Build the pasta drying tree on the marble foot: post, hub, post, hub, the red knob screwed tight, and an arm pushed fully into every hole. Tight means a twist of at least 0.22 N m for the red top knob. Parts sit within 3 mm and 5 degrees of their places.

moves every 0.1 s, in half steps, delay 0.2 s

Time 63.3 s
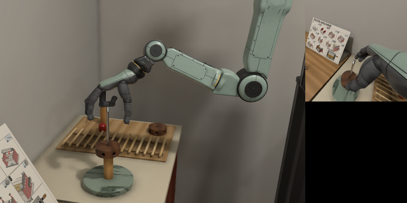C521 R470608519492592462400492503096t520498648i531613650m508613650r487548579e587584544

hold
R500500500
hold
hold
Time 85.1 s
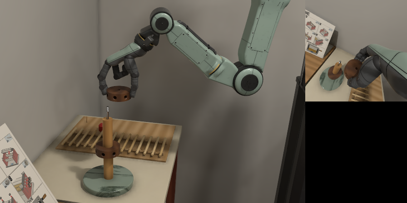C521 R475591526497599487404501527070t520511649i531601650m508599650r487552568e576581541

R485514468
R496524491
R500518502
Rt500525497
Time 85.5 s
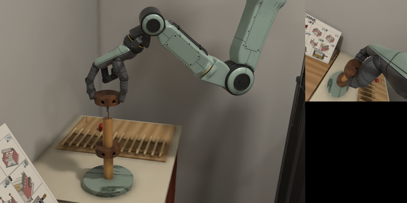C521 R469592515497599487404501528070t520511649i531601650m508599650r487552568e572580538

hold
hold
R502504500500498500500
R504506501
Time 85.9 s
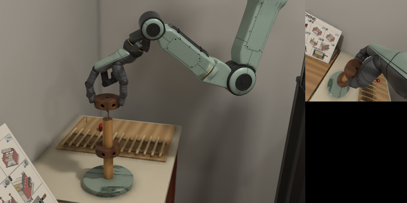C521 R469593515497599486404501528070t519511649i531601650m508599650r487552568e573580538

R502508500502498500500
R500510500
R500512500
R500510500
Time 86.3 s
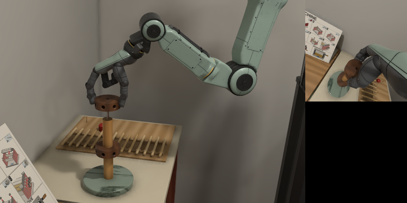C521 R470595515497599487404500527070t519511649i531601650m508599650r487552568e574580539

hold
hold
hold
R500518500
